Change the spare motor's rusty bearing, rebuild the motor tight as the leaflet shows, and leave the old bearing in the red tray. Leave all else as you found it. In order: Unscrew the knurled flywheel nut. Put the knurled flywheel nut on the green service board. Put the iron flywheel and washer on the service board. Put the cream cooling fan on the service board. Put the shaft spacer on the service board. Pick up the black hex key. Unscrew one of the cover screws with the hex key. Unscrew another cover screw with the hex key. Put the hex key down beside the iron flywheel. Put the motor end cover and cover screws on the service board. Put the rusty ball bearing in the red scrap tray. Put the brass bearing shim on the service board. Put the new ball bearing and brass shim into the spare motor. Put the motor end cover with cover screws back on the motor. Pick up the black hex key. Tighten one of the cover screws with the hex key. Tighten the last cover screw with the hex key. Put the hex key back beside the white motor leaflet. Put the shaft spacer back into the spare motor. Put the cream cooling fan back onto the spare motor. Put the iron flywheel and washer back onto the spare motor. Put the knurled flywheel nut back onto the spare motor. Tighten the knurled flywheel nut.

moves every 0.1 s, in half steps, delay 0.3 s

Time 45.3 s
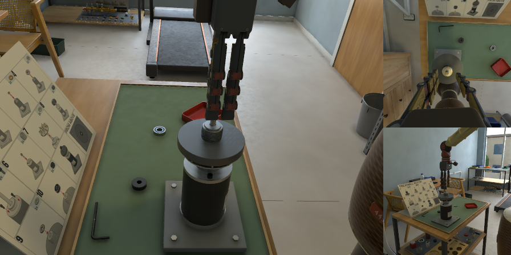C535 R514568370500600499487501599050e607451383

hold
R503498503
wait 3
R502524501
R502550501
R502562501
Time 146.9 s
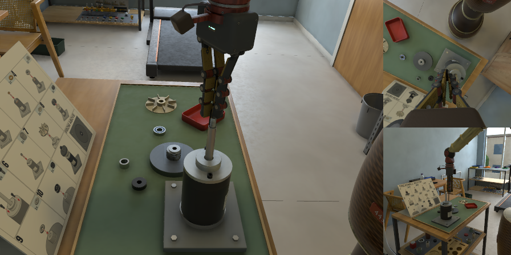C535 R514579380500600500557500418003e605455386

R496500505500400500500
R495500503500380500500
R495500503500378500500
R494500501500376500500
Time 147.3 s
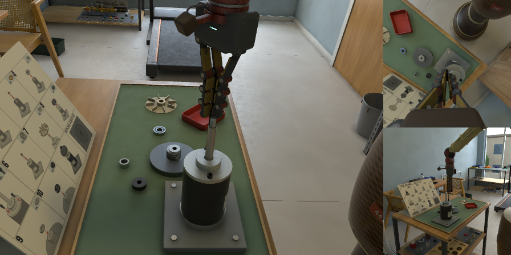C535 R514579380499600500575500434003e604455386

R493500499500376500500
R494500498500376500500
R497500495500378500500
R498500493500378500500
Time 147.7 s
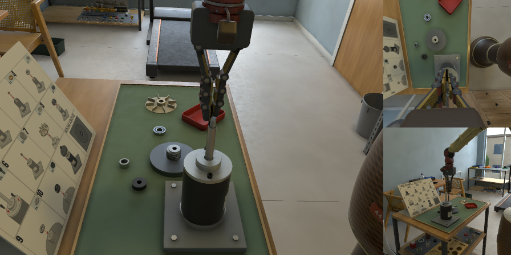C535 R512579380500600500599500517003e603455386

R499500492500376500500
R501500493500376500500
R502500491500376500500
R505500491500376500500
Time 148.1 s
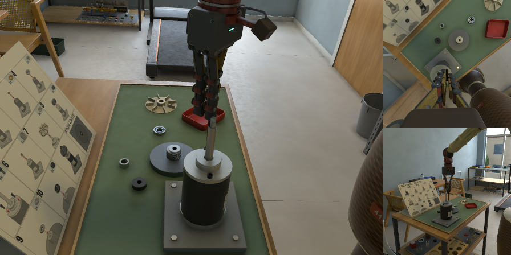C535 R511579380500600500558500581003e602456385

R506500492500384500500
R507500495500426500500
hold
hold
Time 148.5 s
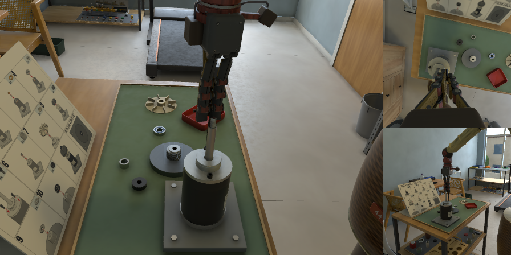C535 R511579378500600500462500593003e602456385

hold
R503472500
R500446497500496500500
R486442486500486500500
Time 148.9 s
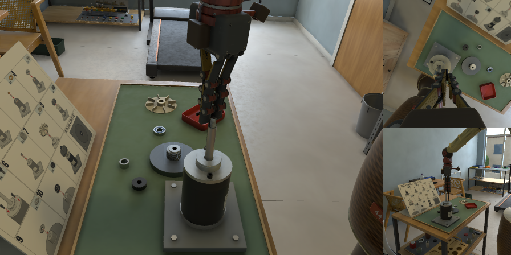C535 R511579377500600501443499582003e602456385

R474464471498472499500
R476484450500456500500
R490496436500448500500
R515506437500450500500
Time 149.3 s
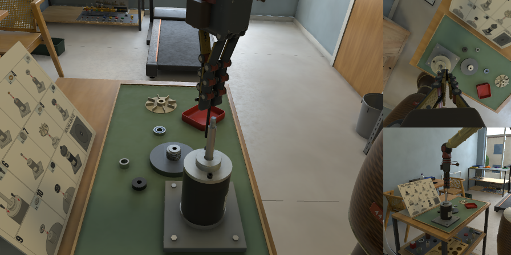C535 R510570375500600500438500578003e604454384

R529512449499460502500
R525524472499476502500
R512534492
R502526501
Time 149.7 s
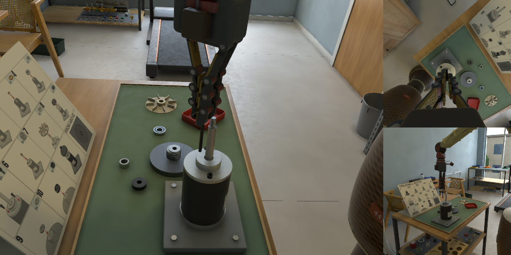C535 R508571363500600501414500552004e602455380

hold
hold
hold
hold
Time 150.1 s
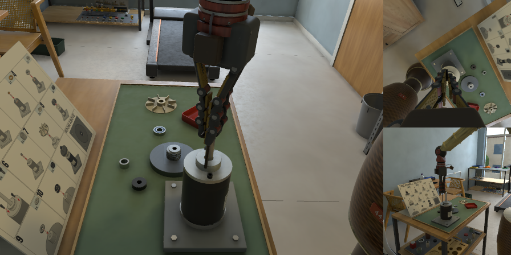C535 R511577360500600500411500546003e601456378

hold
hold
hold
hold
